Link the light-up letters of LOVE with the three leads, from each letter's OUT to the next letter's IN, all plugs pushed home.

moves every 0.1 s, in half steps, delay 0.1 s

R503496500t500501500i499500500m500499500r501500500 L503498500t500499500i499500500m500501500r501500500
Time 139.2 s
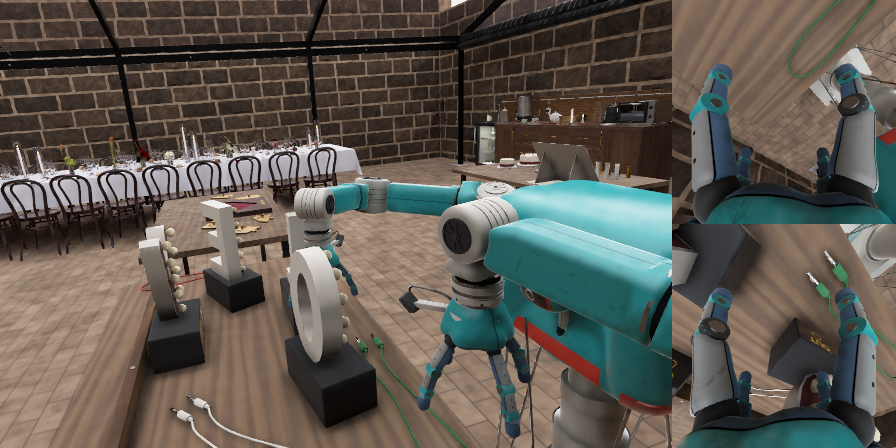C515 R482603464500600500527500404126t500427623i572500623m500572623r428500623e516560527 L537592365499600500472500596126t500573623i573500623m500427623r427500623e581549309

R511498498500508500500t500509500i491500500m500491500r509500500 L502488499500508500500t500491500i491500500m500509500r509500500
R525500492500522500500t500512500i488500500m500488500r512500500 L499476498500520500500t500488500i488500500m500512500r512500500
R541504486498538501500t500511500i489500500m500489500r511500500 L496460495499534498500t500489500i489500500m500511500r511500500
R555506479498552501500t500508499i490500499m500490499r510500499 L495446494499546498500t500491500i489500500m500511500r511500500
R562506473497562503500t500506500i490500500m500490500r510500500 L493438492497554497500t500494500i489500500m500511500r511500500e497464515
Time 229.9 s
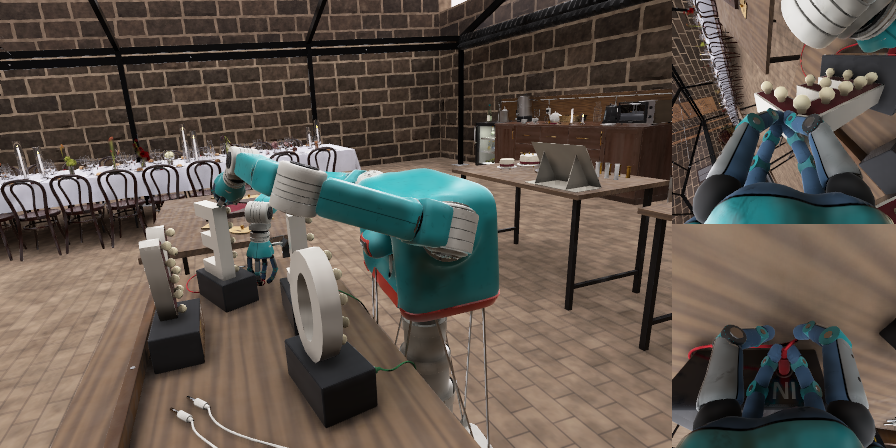C515 R427627554491599493492492401020t500477623i523500623m500510624r490500625e454564626 L411559537449556565579560511000t500506624i506500623m500494624r496500622e477537443

hold
R492494494 Li475500483
hold
hold
R497494500500500500500m500512499r487500498 L507512508
R504492505t500498501i502500500m500519498r481500497 L505492506t500486491i482500488m500520487r515500489
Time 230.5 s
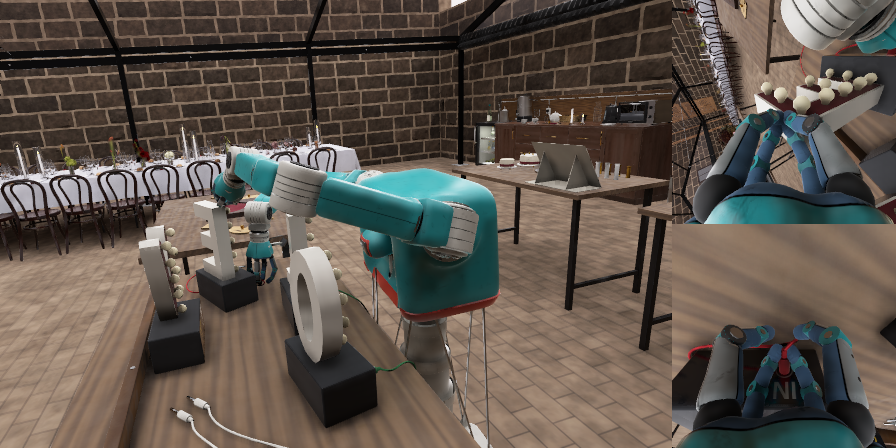C515 R427627554491599493492493401020t500477623i523500623m500510624r490500625e453564626 L411559537449556565579560510000t500506624i506500623m500494624r496500622e477537442

R507474508m500521498r479500497 L504472505t500496496i494500496m500507495r504500497
R507454508500502500500m500518498 L503454500t500505499i504500500m500496499r495500501
R505452512500512500500t500499500m500506500r496500501 L508456485500500500500t500505499i505500500m500495499r494500501
R497462518500524500500m500498501r502500501 L514468467497500497500
R488478529501542502500m500494502e512482514 L524480442493500495500
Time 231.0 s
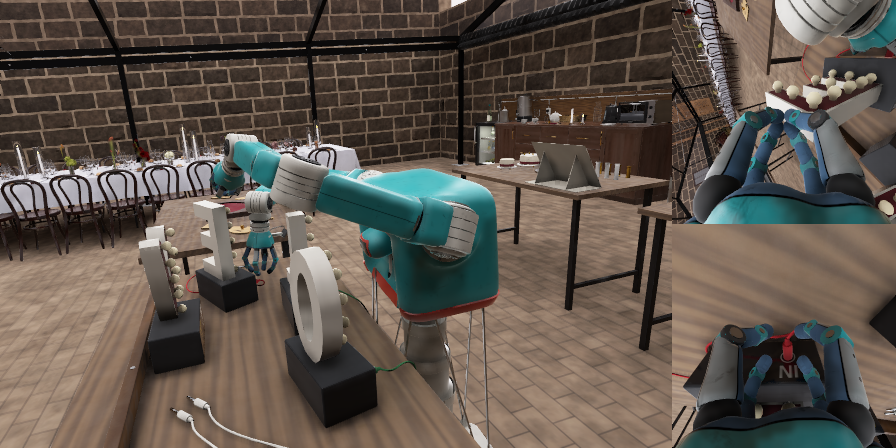C515 R428619557491599494486492401042t500475623i525500623m500531622r470500622e455560628 L413551536451558565581558510007t500510623i509500623m500490623r491500623e478534443

R483490536501558502500r504500501e512486514 L533490422486498493500
R483494538500564500500e513488515 L538492409478498487500
R481496540500564500500e510494512 L538492406470498484500
R480496541500564500500 L539492408465498480500i499500500m500501500r501500500
R481498540500566500500 L540492405462498477500
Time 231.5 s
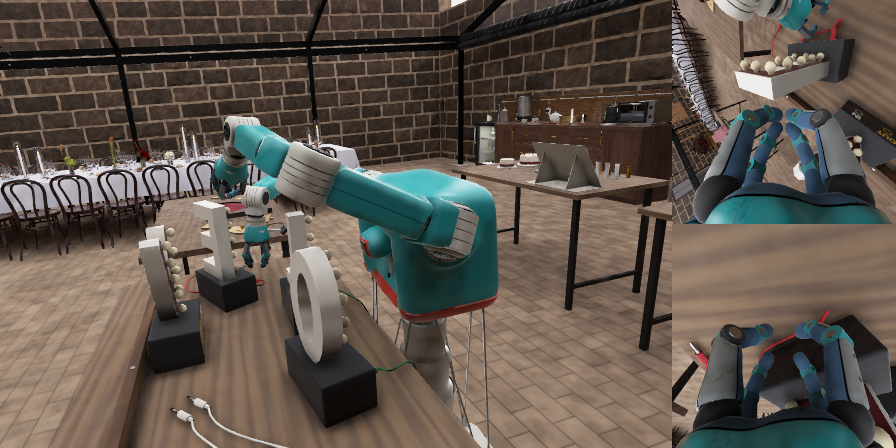C515 R422617567489599500436493423037t500475623i525500623m500525623r475500623e458557632 L422549513457574551587550501009t500511623i511500623m500489623r489500624e484529429

R481498540501564502500 L538492406458498476500
R480498541501564502500 L538492406455496475500
R480498541500564500500 L538492409458496476500e521468500
R481498540500566500500 L538492406459498477500
R480498538501564502500 L538494406463498479500
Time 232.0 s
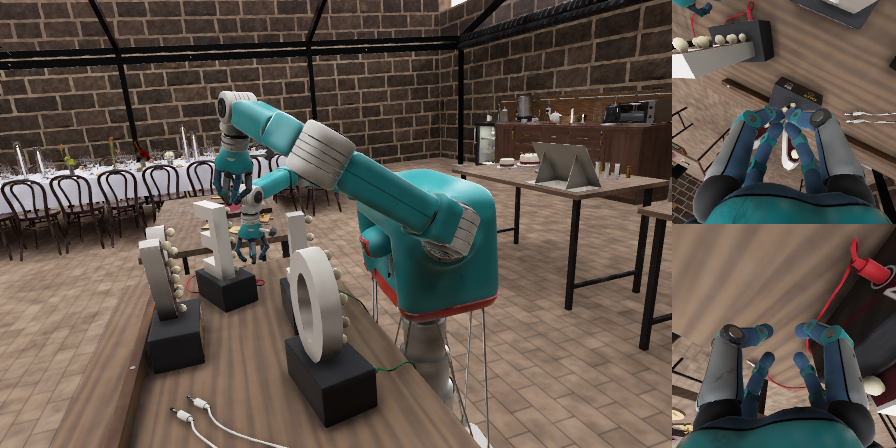C515 R417617578491599506403493475037t500475623i525500623m500525623r475500623e461557635 L433548486476596517596526489008t500511623i510500623m500490623r489500624e491520426

R479498540501564502500 L539494408469498482500
R479496540501564502500 L536494411475498487500
R480496538501564502500 L534494420484498490500
R480498538501564502500e500496500 L526496438489498494500
R480498541501564502500e499496498 L517496459
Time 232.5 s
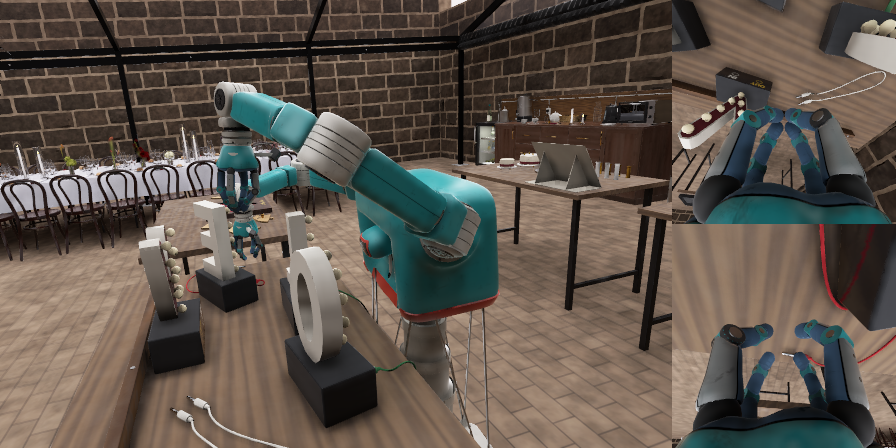C515 R410616590496599512409492541037t500475623i525500623m500525623r475500623e462557636 L443547460489599493599510486008t500511623i510500623m500490623r489500624e498517416

R479498540500564500500e499502498 L511496480
R479500537500564500500e497504497 L505500493499500498500
R475498532501564502500e495502494
R472500529501564502500e491504489
R473504523501564502500
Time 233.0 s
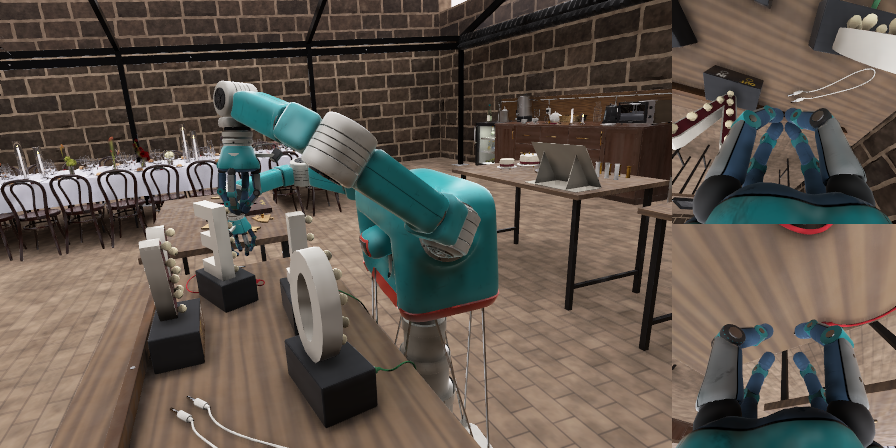C515 R404617599503599512444492583037t500475623i525500623m500525623r475500623e461557635 L444547458490599492599509486008t500511623i510500623m500490623r489500624e499518415

R470504518501564502500
R469506513501564502500
R471510512501564502500
R472512514501564502500
R472512514500564500500
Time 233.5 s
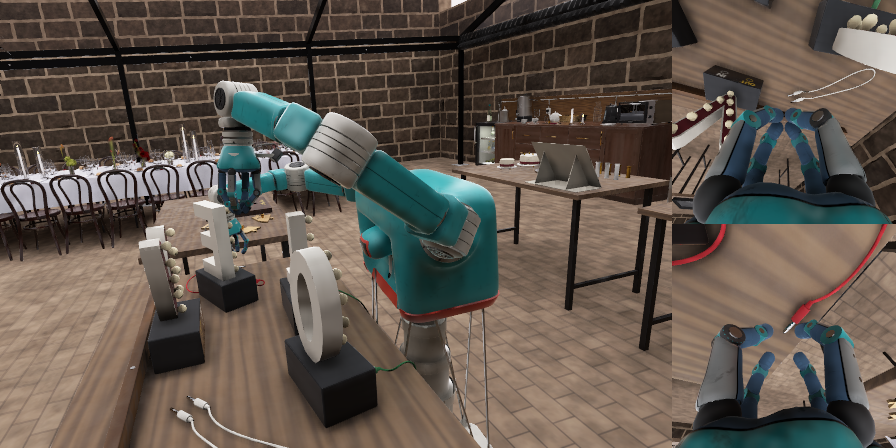C515 R396620603509599509503491600037t500475623i525500623m500525623r475500623e456560630 L444547458490599492599509486008t500511623i510500623m500490623r489500624e499518415

R474512512500560500500
R475512511501554502500
R481508509501542502500e489506481
R488504505500530503500e494500490
R494500502500516503500
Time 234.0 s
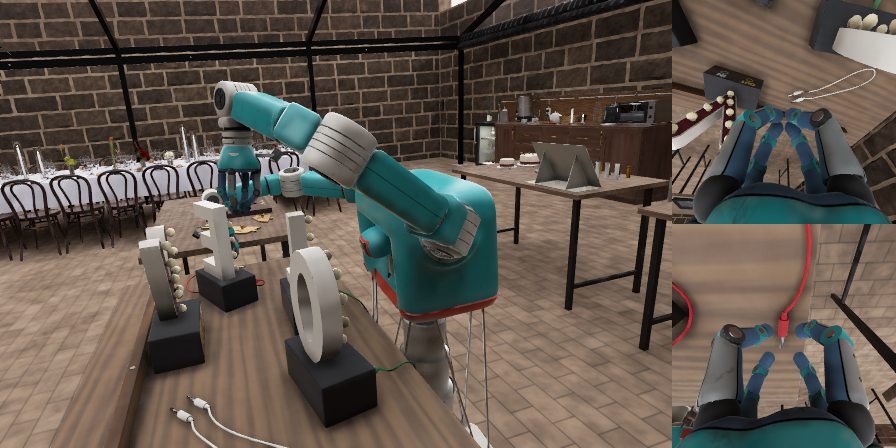C515 R389623606512599503552491585037t500475623i525500623m500525623r475500623e452564623 L444547458490599492599509486008t500511623i510500623m500490623r489500624e499518415

hold
hold
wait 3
R503496500
R506496500
hold
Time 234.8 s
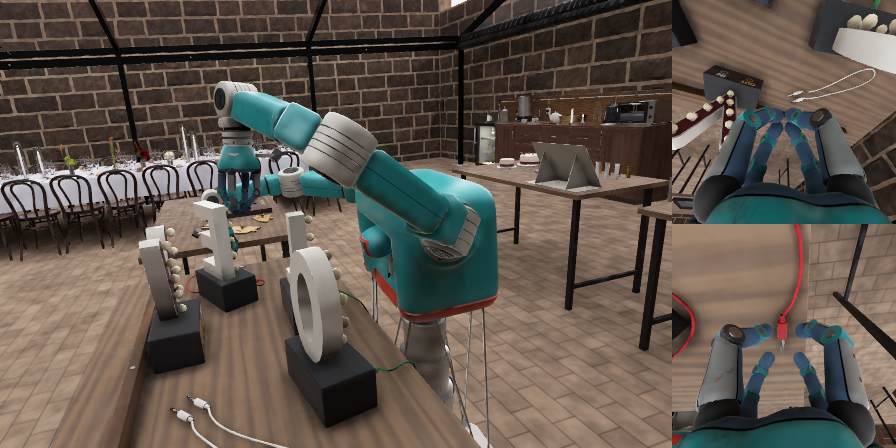C515 R388623606512599503554491584037t500475623i525500623m500525623r475500623e452564623 L444547458490599492599509486008t500511623i510500623m500490623r489500624e499518415

hold
hold
R503514500
R506532500499500498500
R506538500
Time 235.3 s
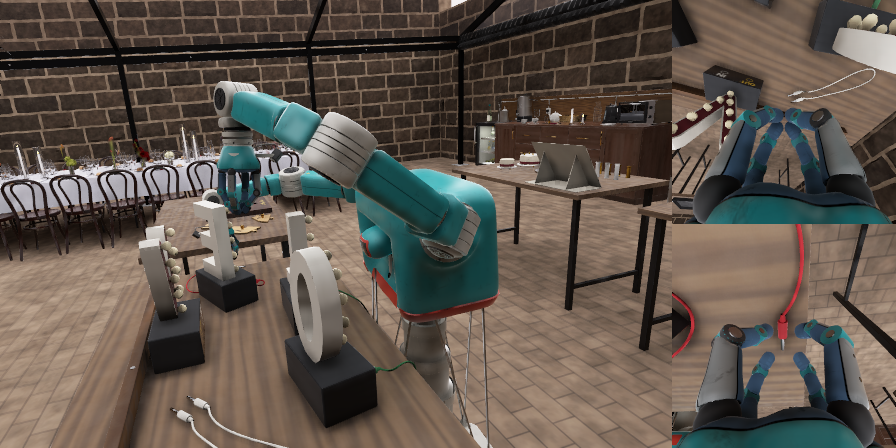C515 R389625606512599503554491584037t500475623i525500623m500525623r475500623e452564624 L444547458490599492599509486008t500511623i510500623m500490623r489500624e499518415

R504534499
R504530499 L503496500
R503522500
R503512500
hold
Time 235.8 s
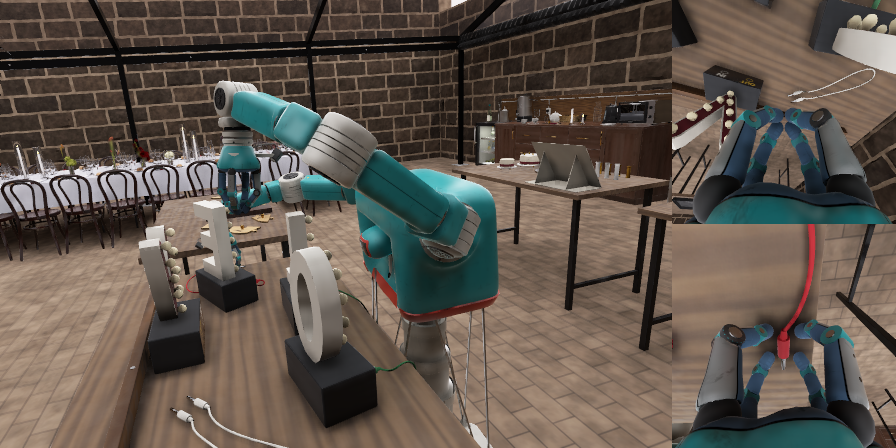C515 R390634606512599502554491584036t500475623i525500623m500525623r475500623e452569623 L444547458490599492599509486008t500511623i510500623m500490623r489500624e499518415

hold
R499504498
R497504500t500498501i501500501
R497504500i502500501
Ri503500501
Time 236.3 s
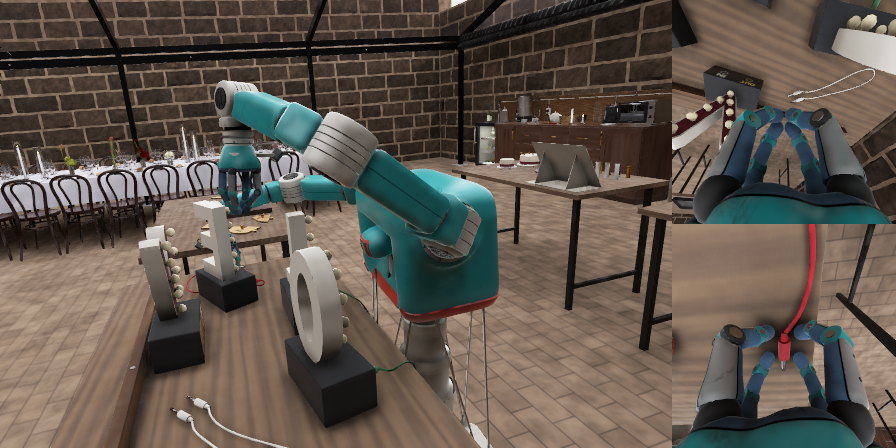C515 R389634606512599502554492584035t500477622i523500623m500525623r475500623e452569623 L445547458490599492599509486008t500511623i510500623m500490623r489500624e499518415

Rt500496501
Ri504500502
Rt500501501i498500501m500495500r505500500
R500502500t500503501i497500501r506500500
R500500500i496500501m500495500
Rt500504500i495500500m500494499r506500499
Rt500505500i495500500m500494500r506500500
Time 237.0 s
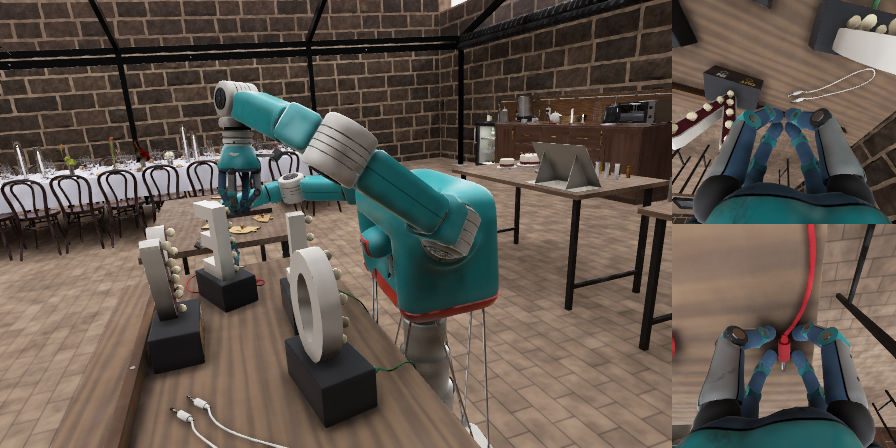C515 R389634605512599502554492584029t500479623i521500623m500521623r480500624e452569622 L445547458490599492599509486008t500511623i510500623m500490623r489500624e499518415

Ri495500500r506500500
Rt500504500i495500500m500495500r505500500
Rt500504500i495500500m500500499r500500499
Rt500504500i495500500m500501499
Rt500504500i499500500
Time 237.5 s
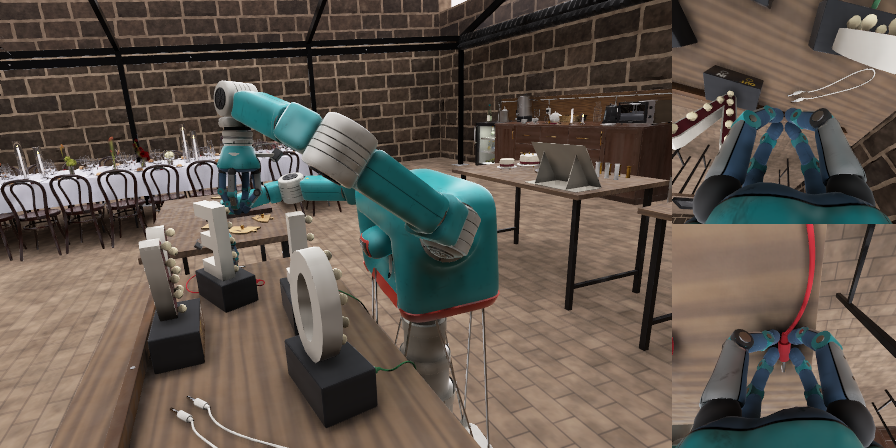C515 R389634606512599503554491584018t500485623i514500623m500517624r484500624e451569622 L445547458490599492599509486008t500511623i510500623m500490623r489500624e499518415

Ri501500500
Rt500505497i491500495m500490496r511500495
R503498500t500511493i481500489m500481490r519500490
R503492500t500515490i475500484m500475486r525500486
R503480500500502500500r523500487
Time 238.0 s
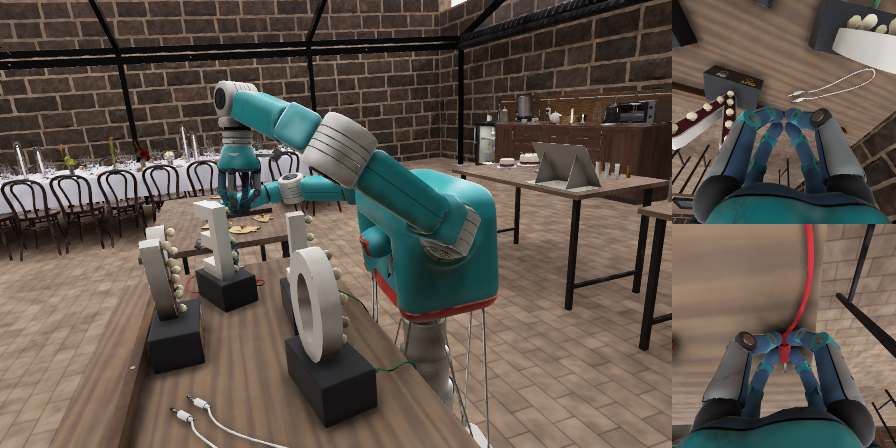C515 R389634606512599503554491584014t500488622i512500622m500516622r486500622e451569622 L444547458490599492599509486008t500511623i510500623m500490623r489500624e499518415

R501468502t500509495i484500491m500484492r516500492
R501462502
R502462499
R502466499
R502476499
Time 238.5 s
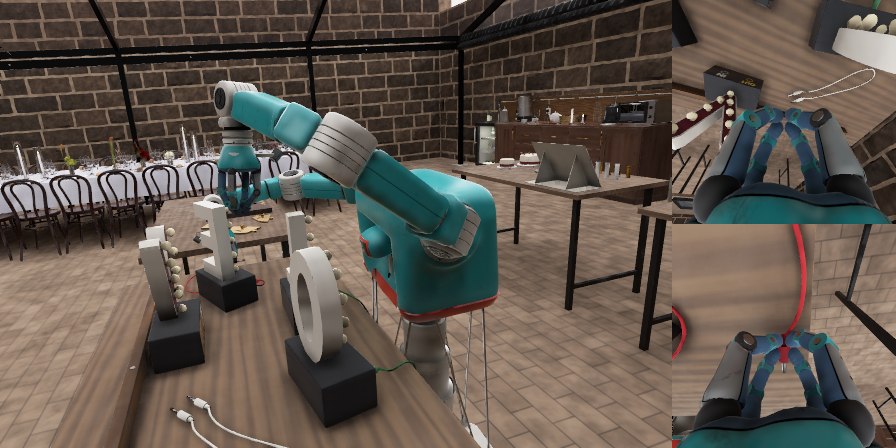C515 R389627606512599502554491583012t500489622i511500622m500515622r486500622e452566623 L444547458490599492599509486008t500511623i510500623m500490623r489500624e499518415

R501486502
R501492502
hold
hold
hold
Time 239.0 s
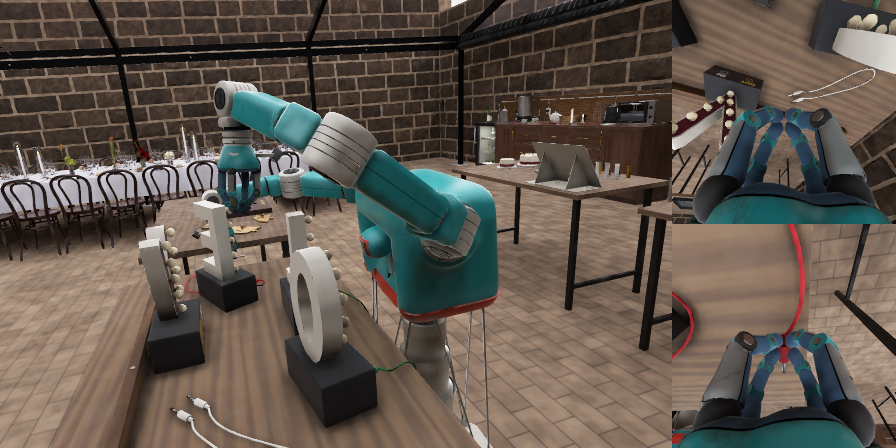C515 R389624606512599502554491584012t500489622i511500622m500515622r486500622e452565623 L444547458490599492599509486008t500511623i510500623m500490623r489500624e499518415

R520488493500488500500 L479496500503492503500t500495500i494500500m500505500r506500500
R539476484500474500500 L453494498508484506500e487500519
R560468478500462500500e532468544 L429494500519476513500t500495500m500505500r506500499e495498512
R579466469500452500500e538464547 L412494502530470522500t500495500i495500499m500506500r506500499e479518510
R592470463500446500500i483500490m500483491r517500490 L405500506537468531500t500496498i493500496m500506497r507500496e479532494
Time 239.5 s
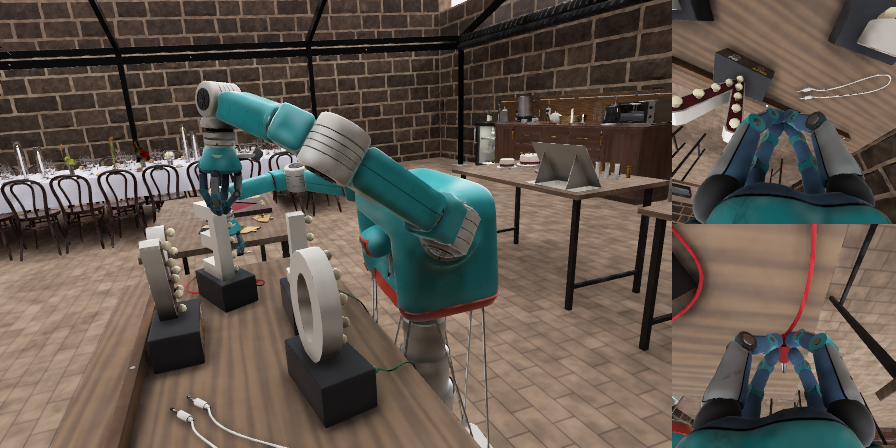C515 R399619602511599505534491593012t500489622i511500622m500515622r486500622e456561629 L432546458484599501599516502003t500508624i508500625m500492624r492500625e497518418

R594478459502444499500t500511493i481500488m500481489r520500488 L400510510540468537500t500495497i490500495m500508495r510500495
R592480450500444500500t500513492i479500486m500479487r522500487 L401508514539468543500t500494497m500509495r510500495
R587482441500442500500i478500486m500478487r523500486 L405512516535468541500i490500496
R574484426501440502500t500513492 L412512518526470533500
R559486415501440502500 L424516516515474524500
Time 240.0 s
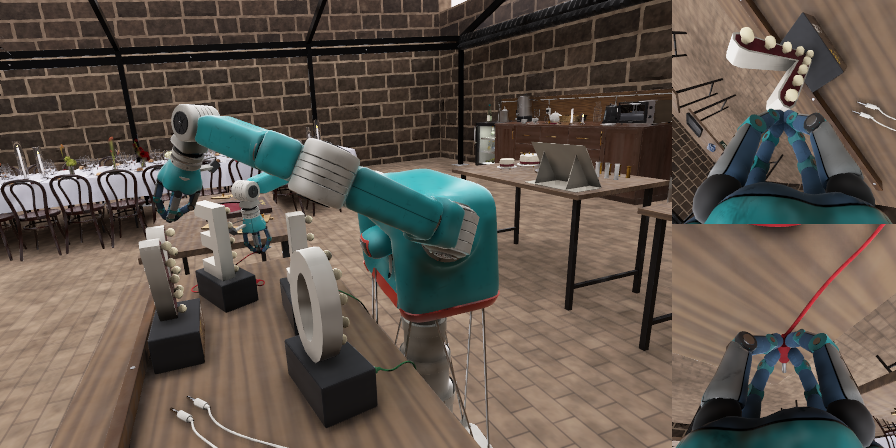C515 R424614586504599512475489596012t500490621i510500622m500515622r486500622e464554638 L402549461446581522580542543001t500507624i507500625m500493624r493500625e490528416

R547486407500440500500 L451522511507482515500
R538484404500442500500 L478528505
R530484400500444503500e455496436 L494530502501498502500t500495497i491500495m500508496
R522486400500444503500e454496426 L500530500
R516486396500446503500e455500417 L503524500
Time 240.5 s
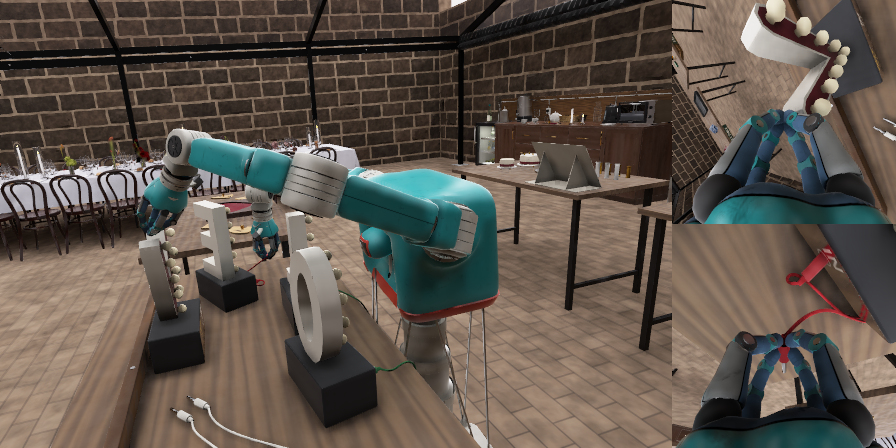C515 R433611562496599513432488572012t500490621i510500622m500515622r486500622e455554627 L394556463439577520573545551001t500507624i506500625m500493624r493500625e488532418

R513482396498448504500e461500415 L503518500
R509482397498448504500e468498417 L503520500t500493496i487500493m500512493r512500493
R502484398497448503500e474498414 L503526500499500498500t500487492i479500486m500521487r521500487
R491488397498450501500e479498415 Lt500482488i472500479m500527480r527500480
R481494398500450503500
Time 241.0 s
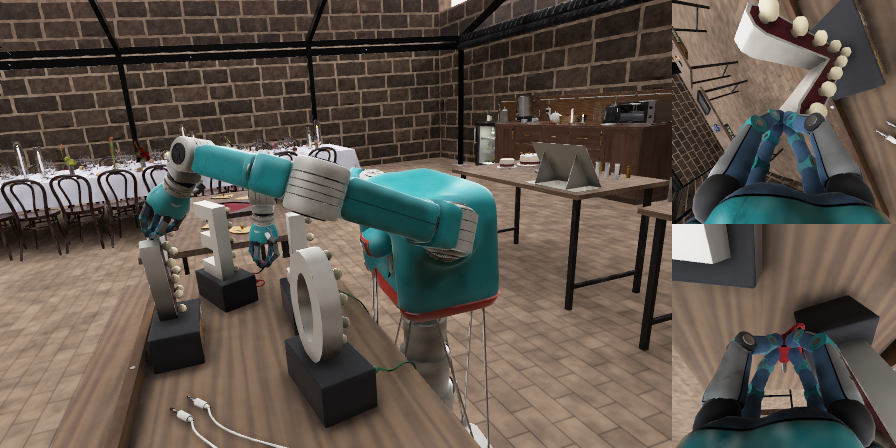C515 R435607533488599508406486531012t500490621i510500622m500515622r486500622e446553603 L394558463437575520572547551000t500506623i506500625m500493624r495500624e488533415

R472504403498448504500 L500524500
R467514404497446503500
R470522407496442501500
R478526408496438501500
R488524413497436503500
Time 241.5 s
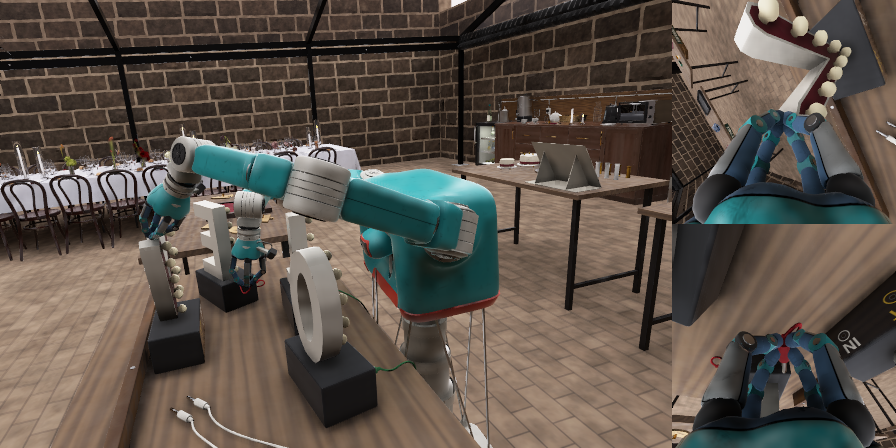C515 R428611506484599499403484480012t500490621i510500622m500515622r486500622e443557581 L394558463437575520572547551000t500505623i506500624m500494624r495500624e488533415

R495524415497434503500
R505526417498436501500
R515528419497436500500e513520436
R528530426497436500500e515518447
R536530437498442501500
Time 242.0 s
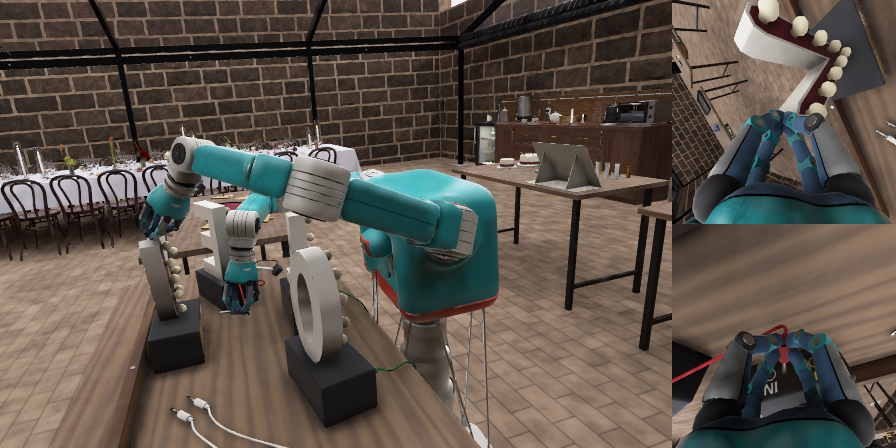C515 R429618483487598488432483429011t500490621i510500622m500515622r486500622e445563563 L394558463437575520572547551000t500505623i506500624m500494624r495500624e488533415

R517528459498460501500
R491524481499476498500
R474518494499490498500
R470514499
R479508503
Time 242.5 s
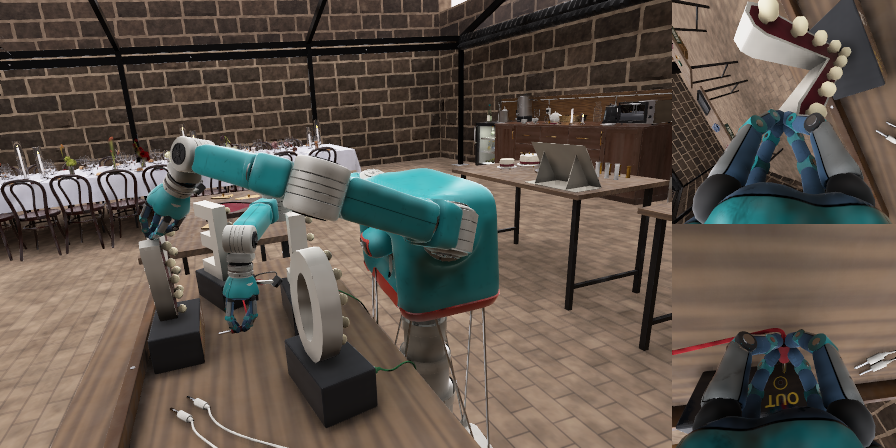C515 R429625476491598484454482413011t500490621i510500622m500515622r486500622e448568555 L394558463437575520572547551000t500505623i506500624m500494624r495500624e488533415

hold
R497498500
hold
hold
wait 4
R508496493497502500500
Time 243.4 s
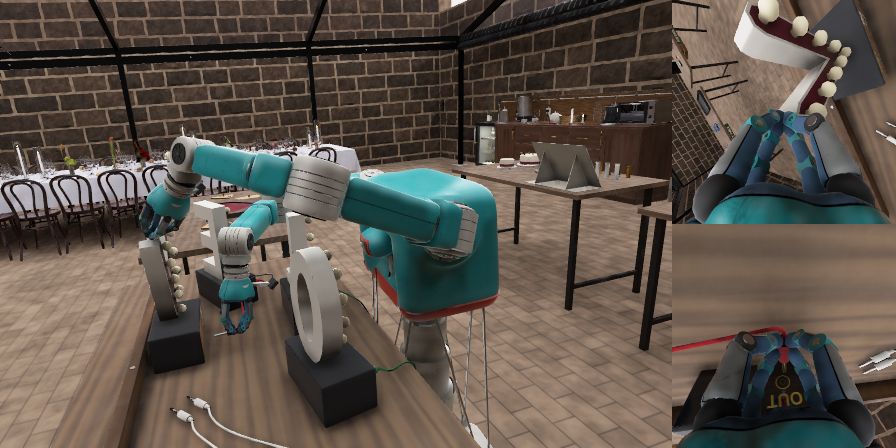C515 R427626477491598484454482413011t500490621i510500622m500515622r486500622e448569555 L394558463437575520572547551000t500505623i506500624m500494624r495500624e488533415

R515494484496500498500
R520494480496500498500
R522494476493500498500
R523494475493500498500
R528494471492500497500
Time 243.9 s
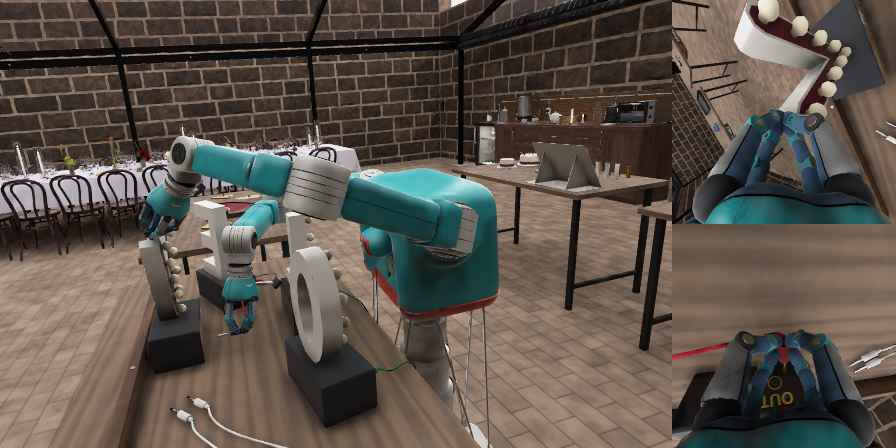C515 R430625474492598481454479414012t500489621i510500622m500514622r486500622e448569554 L394558463437575520572547551000t500505623i506500624m500494624r495500624e488533415

R529494467492500497500
R528496465492500497500
R524496469
hold
hold
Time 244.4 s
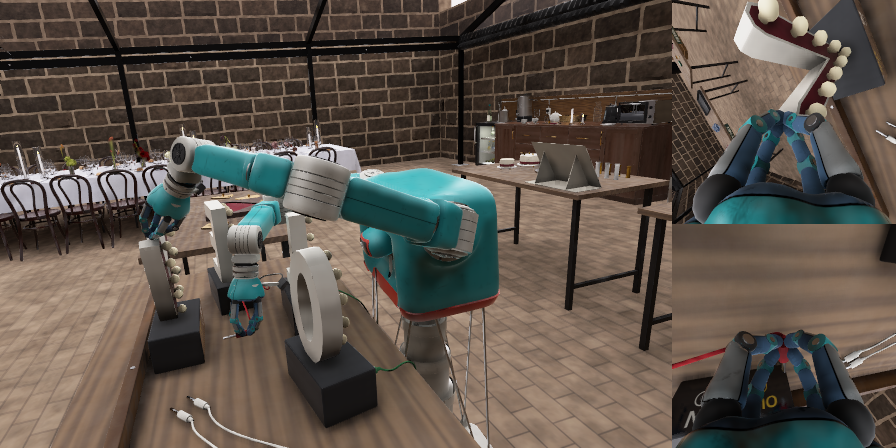C515 R435623469493597477453477415011t500489621i509500622m500514622r485500623e449570552 L394558463437575520572547551000t500505623i506500624m500494624r495500624e488533415

hold
R496502501500500500500
R485506513503502503500
R474508522507502505500
R467508529511502506500
R468506527508502506500
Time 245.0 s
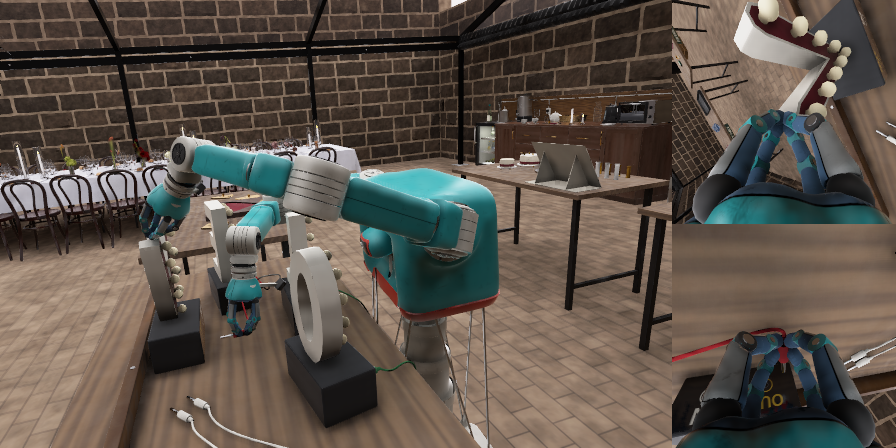C515 R432625472491597479454477414011t500490621i509500622m500514622r485500623e449570554 L394558463437575520572547551000t500505623i506500624m500494624r495500624e488533415

R477504520505502503500
R489502512
hold
hold
hold
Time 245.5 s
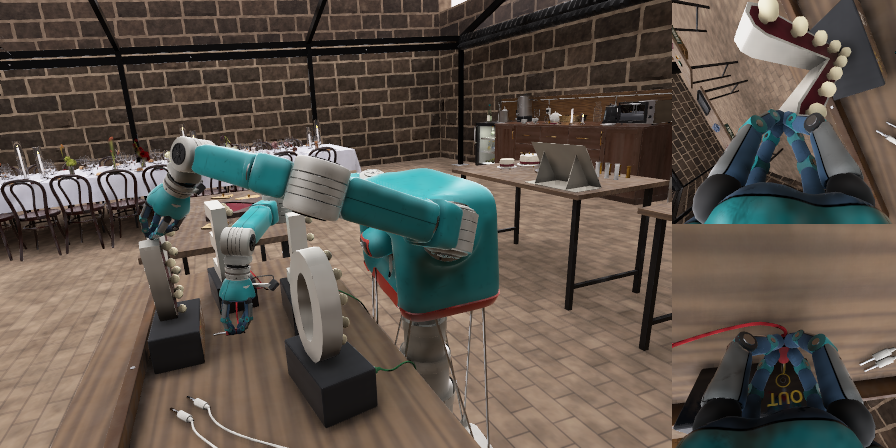C515 R427626476488598484454480414010t500491621i509500622m500514622r485500623e448570555 L394558463437575520572547551000t500505623i506500624m500494624r495500624e488533415

hold
R497500500
R496500498
hold
hold
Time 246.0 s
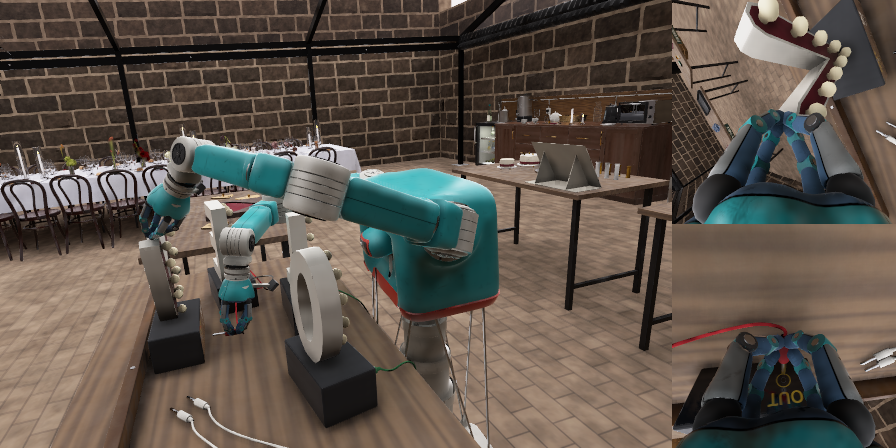C515 R426626476488598484453480414009t500492620i508500622m500514622r485500623e448570555 L394558463437575520572547551000t500505623i506500624m500494624r495500624e488533415

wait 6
R487498498502498496500
R476496497503498492500
R478496496503498492500
R483496496502498493500
R486498496
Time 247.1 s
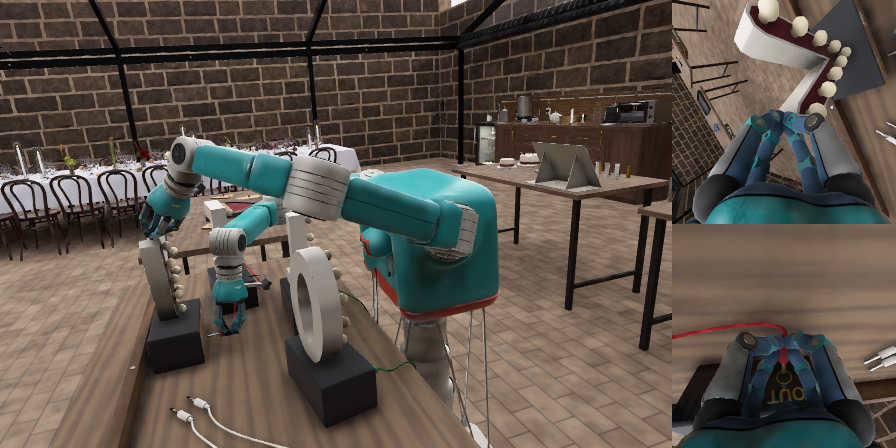C515 R423626476493599486454484413009t500492620i508500622m500514622r485500623e450570552 L394558463437575520572547551000t500505623i506500624m500494624r495500624e488533415

R486498496
R488498495
R489498496
hold
R496498498
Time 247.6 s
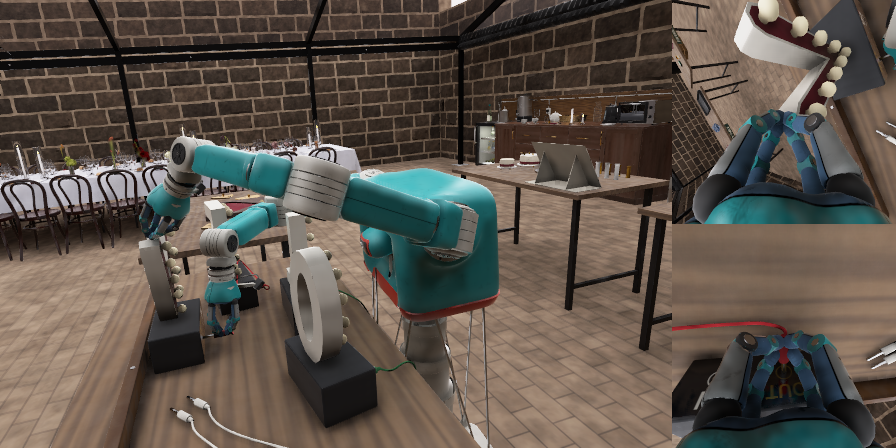C515 R419626475495599486454485412009t500492620i508500622m500514622r485500623e452570548 L394558463437575520572547551000t500505623i506500624m500494624r495500624e488533415

hold
hold
R496498498
R493498498
R492496497
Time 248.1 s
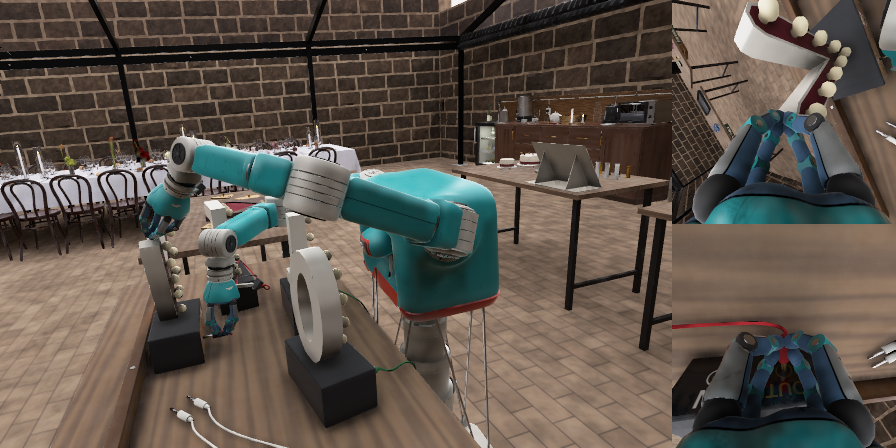C515 R419626474495599486454485413009t500492620i508500622m500514622r485500623e452570547 L394558463437575520572547551000t500505623i506500624m500494624r495500624e488533415

R492496497
R490498498
R489500496
R489500496
R490500498
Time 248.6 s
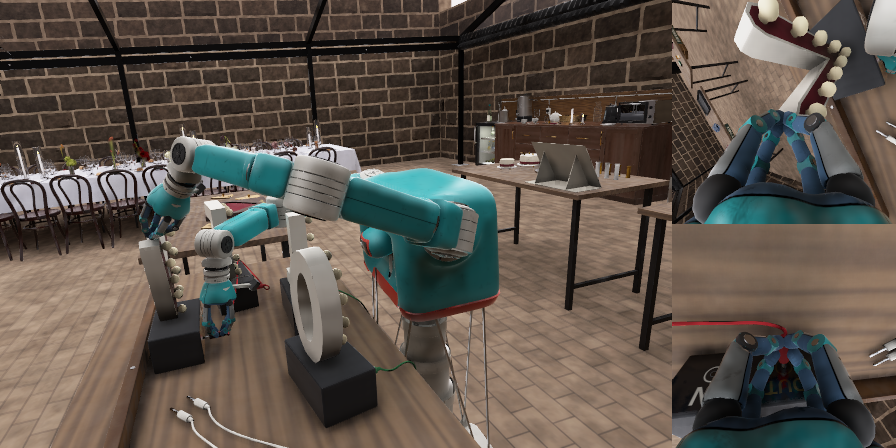C515 R417626474495599486454485413009t500492620i508500622m500514622r485500623e453570545 L394558463437575520572547551000t500505623i506500624m500494624r495500624e488533415

hold
R494498500
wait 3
Rt500509494i483500488m500481488r521500487
Rt500500499i495500495m500491494r510500494
R497498500t500489502i509500500m500504499r497500499
Rt500485503i515500502m500509501r492500500
R497498500t500485503i516500502m500510501r491500500
